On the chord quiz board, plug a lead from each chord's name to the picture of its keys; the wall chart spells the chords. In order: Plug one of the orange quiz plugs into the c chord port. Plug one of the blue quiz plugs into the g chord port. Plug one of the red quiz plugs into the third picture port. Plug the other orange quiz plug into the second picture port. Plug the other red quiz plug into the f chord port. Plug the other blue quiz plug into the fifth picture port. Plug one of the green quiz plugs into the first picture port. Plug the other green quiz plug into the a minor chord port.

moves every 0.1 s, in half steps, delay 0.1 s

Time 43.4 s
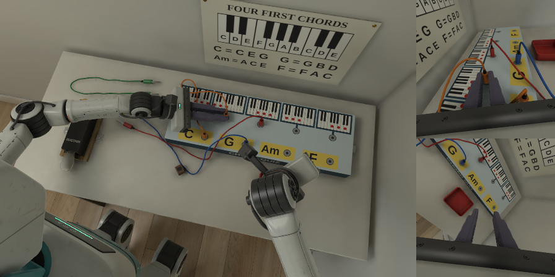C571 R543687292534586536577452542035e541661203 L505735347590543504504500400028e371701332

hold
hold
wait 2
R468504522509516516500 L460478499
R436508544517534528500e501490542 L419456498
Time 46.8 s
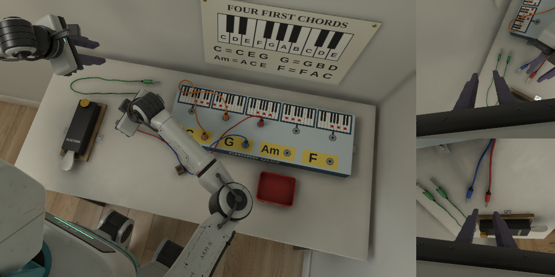C571 R423732346450583526453500412035e505688272 L417687375524587544535535413035e332656335

R500534500500498500500
R498566499
R498568499501498498500
R500550500
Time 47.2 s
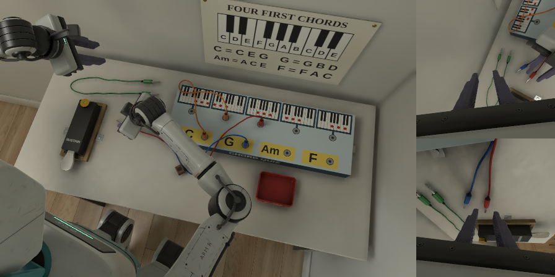C571 R423743346450583525455500411035e504693271 L417687375524587544535535413035e332656335

R500530500
R500516500
hold
hold
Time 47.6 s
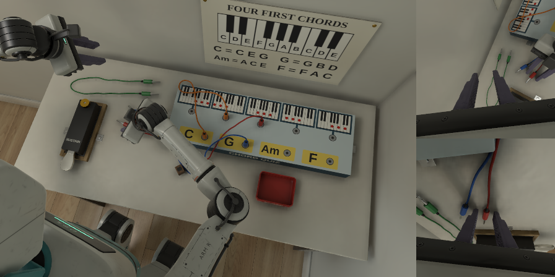C571 R423747346450583526455500411035e504695270 L417687375524587544535535413035e332656335

R500504500500500500464
hold
hold
hold
hold
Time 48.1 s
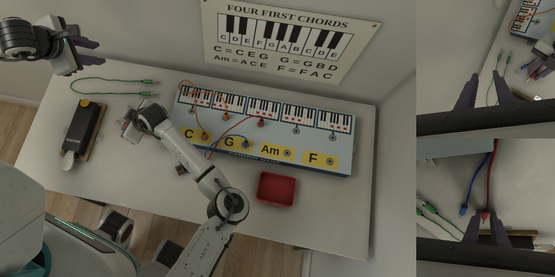C571 R423747345450583525455500411014e504695270 L417687375524587544535535413035e332656335

hold
hold
hold
R509474526509504501500
R517442550517506504500
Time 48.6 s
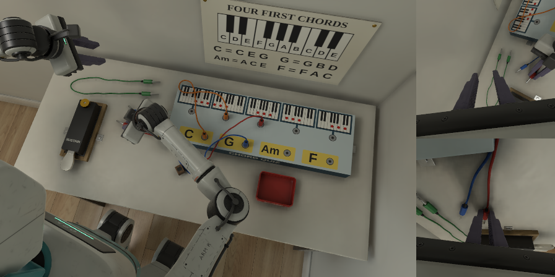C571 R424745348450582528454502411013e504695270 L417687375524587544535535413035e332656335

R524416560519506504500
R537406559526504501500
R558406547534492496500
R577414528542478492500
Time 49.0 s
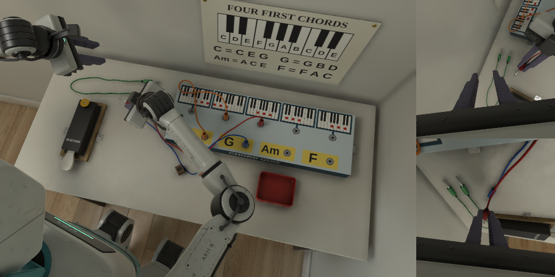C571 R432725360450575544454520413013e509688270 L417687375524587544535535413035e332656335

R590430510545470484500
R597448493545466477500
R604460482542466473500
R612468474541468472500
